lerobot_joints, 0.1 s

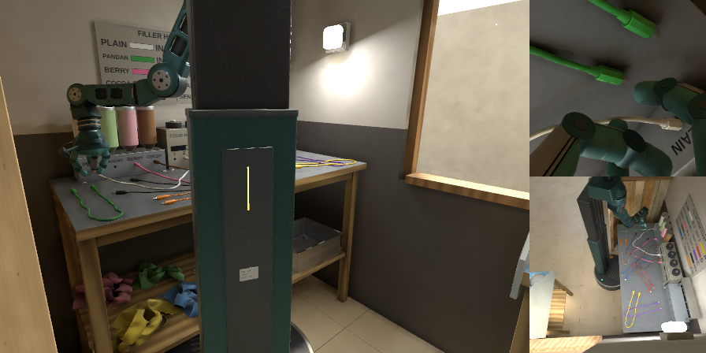R joints -66 21 67 11 -99 45, 280 394 60, 39 15 -91, 84 34 42, 35, tips 0 29 106, 21 12 152, -21 12 152. Torso joints 792. Base. Camera -789 169 298, 92 -31 -25, -32 -95 1
{"j1.pos": -66.2, "j2.pos": 21.5, "j3.pos": 66.8, "j4.pos": 10.5, "j5.pos": -99.1, "j6.pos": 45.3, "grip.pos": 24, "thumb_x.pos": 0.0, "thumb_y.pos": 29.3, "thumb_z.pos": 105.9, "index_x.pos": 20.7, "index_y.pos": 12.0, "index_z.pos": 152.2, "middle_x.pos": -20.8, "middle_y.pos": 12.0, "middle_z.pos": 152.2, "t1.pos": 792.3, "forward.pos": 0.0, "left.pos": 0.0, "turn_left.pos": 0.0}

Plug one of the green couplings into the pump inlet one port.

{"j1.pos": -66.5, "j2.pos": 21.5, "j3.pos": 64.8, "j4.pos": 10.4, "j5.pos": -97.2, "j6.pos": 44.7, "grip.pos": 23, "thumb_x.pos": 0.0, "thumb_y.pos": 29.2, "thumb_z.pos": 106.0, "index_x.pos": 20.5, "index_y.pos": 11.8, "index_z.pos": 151.9, "middle_x.pos": -21.3, "middle_y.pos": 12.2, "middle_z.pos": 151.8, "t1.pos": 792.2, "forward.pos": 0.1, "left.pos": 0.0, "turn_left.pos": 0.0}
